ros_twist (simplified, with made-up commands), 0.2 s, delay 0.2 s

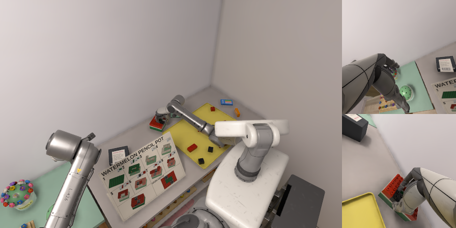R 730 -368 854, 4 -2 -100, 90 43 3, 21, tips 14 24 134, 16 74 135, 7 48 68, -11 47 60. L 606 296 1239, 0 0 -100, -100 0 0, 104, tips 9 10 133, 25 -112 135, 6 -113 135, -11 -113 131. Base. Camera 17 417 1913, 46 -57 -68, -79 -62 -1

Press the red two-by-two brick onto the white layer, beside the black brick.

right_twist: {linear: {x: -0.063, y: -0.114, z: 0.098}, angular: {x: 0.06, y: -0.01, z: -0.37}}
right_gripper: {position: 0.027}
right_thumb: {thumb_x: 0.002, thumb_y: -0.003, thumb_z: 0.000}
right_index: {index_x: 0.000, index_y: 0.006, index_z: 0.000}
right_middle: {middle_x: 0.000, middle_y: 0.000, middle_z: 0.024}
right_ring: {ring_x: 0.000, ring_y: -0.008, ring_z: 0.020}
left_twist: {linear: {x: 0.000, y: 0.000, z: 0.000}, angular: {x: 0.00, y: 0.00, z: 0.00}}
left_gripper: {position: 0.104}
left_thumb: {thumb_x: 0.000, thumb_y: 0.000, thumb_z: 0.000}
left_index: {index_x: 0.000, index_y: 0.000, index_z: 0.000}
left_middle: {middle_x: 0.000, middle_y: 0.000, middle_z: 0.000}
left_ring: {ring_x: 0.000, ring_y: 0.000, ring_z: 0.000}
cmd_vel: {linear: {x: 0.000, y: 0.000}, angular: {z: 0.00}}
